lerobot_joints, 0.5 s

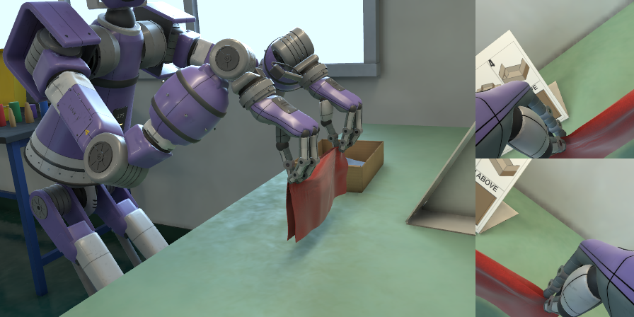R joints 73 18 -19 94 20 -97 19, 623 -182 960, -1 0 -100, 100 0 -1, 0, tips 14 37 125, 22 51 126, 4 52 126, -13 47 121. L joints 93 17 -57 87 32 -90 52, 625 26 958, 0 0 -100, -100 1 0, 0, tips 16 -39 124, 22 -51 126, 5 -50 125, -13 -47 122. Torso joints 412. Base. Camera 988 -957 1228, -51 82 -27, 86 51 -8
{"right_j1.pos": 73.2, "right_j2.pos": 18.4, "right_j3.pos": -18.6, "right_j4.pos": 94.3, "right_j5.pos": 20.3, "right_j6.pos": -96.8, "right_j7.pos": 19.1, "right_grip.pos": 0, "right_thumb_x.pos": 14.1, "right_thumb_y.pos": 37.0, "right_thumb_z.pos": 125.0, "right_index_x.pos": 21.8, "right_index_y.pos": 50.8, "right_index_z.pos": 125.8, "right_middle_x.pos": 4.4, "right_middle_y.pos": 51.6, "right_middle_z.pos": 125.6, "right_ring_x.pos": -12.5, "right_ring_y.pos": 46.7, "right_ring_z.pos": 121.2, "left_j1.pos": 92.7, "left_j2.pos": 16.7, "left_j3.pos": -57.4, "left_j4.pos": 87.0, "left_j5.pos": 32.1, "left_j6.pos": -89.5, "left_j7.pos": 51.9, "left_grip.pos": 0, "left_thumb_x.pos": 15.9, "left_thumb_y.pos": -38.6, "left_thumb_z.pos": 124.3, "left_index_x.pos": 22.3, "left_index_y.pos": -51.1, "left_index_z.pos": 125.8, "left_middle_x.pos": 5.4, "left_middle_y.pos": -50.1, "left_middle_z.pos": 125.0, "left_ring_x.pos": -12.6, "left_ring_y.pos": -47.0, "left_ring_z.pos": 121.7, "t1.pos": 412.0, "forward.pos": 0.0, "left.pos": 0.0, "turn_left.pos": 0.0}

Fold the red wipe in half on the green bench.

{"right_j1.pos": 73.2, "right_j2.pos": 18.4, "right_j3.pos": -18.6, "right_j4.pos": 94.3, "right_j5.pos": 20.4, "right_j6.pos": -96.7, "right_j7.pos": 19.1, "right_grip.pos": 0, "right_thumb_x.pos": 19.5, "right_thumb_y.pos": 74.5, "right_thumb_z.pos": 106.2, "right_index_x.pos": 19.2, "right_index_y.pos": 29.1, "right_index_z.pos": 115.2, "right_middle_x.pos": 4.9, "right_middle_y.pos": 40.4, "right_middle_z.pos": 119.5, "right_ring_x.pos": -12.5, "right_ring_y.pos": 47.5, "right_ring_z.pos": 121.1, "left_j1.pos": 92.7, "left_j2.pos": 16.7, "left_j3.pos": -57.4, "left_j4.pos": 87.0, "left_j5.pos": 32.1, "left_j6.pos": -89.5, "left_j7.pos": 51.9, "left_grip.pos": 0, "left_thumb_x.pos": 19.7, "left_thumb_y.pos": -73.7, "left_thumb_z.pos": 105.9, "left_index_x.pos": 18.3, "left_index_y.pos": -29.4, "left_index_z.pos": 114.6, "left_middle_x.pos": 4.9, "left_middle_y.pos": -40.7, "left_middle_z.pos": 119.2, "left_ring_x.pos": -12.6, "left_ring_y.pos": -46.9, "left_ring_z.pos": 121.7, "t1.pos": 412.1, "forward.pos": 0.0, "left.pos": -0.1, "turn_left.pos": 0.0}
